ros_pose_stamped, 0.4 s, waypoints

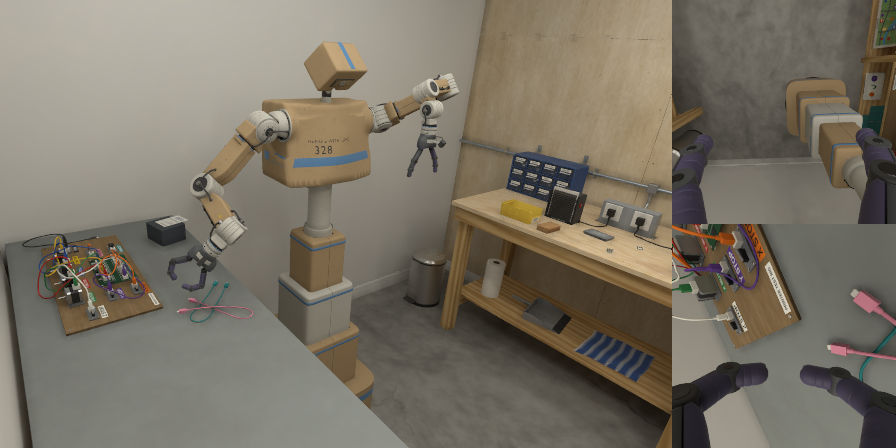R 187 -670 95, -24 -65 -72, 44 58 -68, 25, tips 0 -21 130, 0 21 130. L 313 262 379, 0 0 -100, 0 -100 0, 126, tips 0 75 146, 0 -74 147. Base. Camera 1398 -1025 814, -72 58 -38, 61 79 6
right_pose: {position: {x: 0.1872, y: -0.6697, z: 0.0951}, orientation: {x: -0.259, y: -0.890, z: 0.376, w: 0.028}}
right_gripper: {position: 0.0252}
right_thumb: {thumb_x: 0.0000, thumb_y: -0.0211, thumb_z: 0.1296}
right_index: {index_x: 0.0000, index_y: 0.0207, index_z: 0.1302}
left_pose: {position: {x: 0.3133, y: 0.2624, z: 0.3790}, orientation: {x: 1.000, y: 0.001, z: -0.001, w: 0.000}}
left_gripper: {position: 0.1261}
left_thumb: {thumb_x: 0.0000, thumb_y: 0.0746, thumb_z: 0.1460}
left_index: {index_x: 0.0000, index_y: -0.0740, index_z: 0.1466}
base: {forward: 0.0000, left: 0.0000, turn_left: 0.000}

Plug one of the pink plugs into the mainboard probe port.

right_pose: {position: {x: 0.2012, y: -0.6678, z: 0.0831}, orientation: {x: -0.515, y: -0.801, z: 0.299, w: -0.059}}
right_gripper: {position: 0.0253}
right_thumb: {thumb_x: 0.0000, thumb_y: -0.0215, thumb_z: 0.1297}
right_index: {index_x: 0.0000, index_y: 0.0212, index_z: 0.1302}
left_pose: {position: {x: 0.3130, y: 0.2620, z: 0.3783}, orientation: {x: 1.000, y: 0.001, z: 0.000, w: 0.001}}
